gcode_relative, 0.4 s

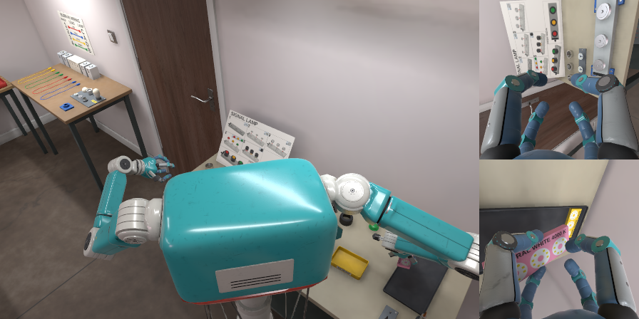R 81 -591 136, 28 -56 -78, -2 -82 57, 41, tips 0 -35 122, 20 0 118, 0 19 119, -36 0 123. L 511 269 315, 44 -69 -58, -82 -4 -57, 44, tips 0 29 123, 29 0 123, 0 -29 123, -29 0 123. Base. Camera -570 47 1237, 76 -6 -65, -13 -99 -7

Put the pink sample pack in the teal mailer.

T1 G91 G1 X-26.1 Y100.7 Z-16.3 A-14.4 B1.5 C3.5 S25.8
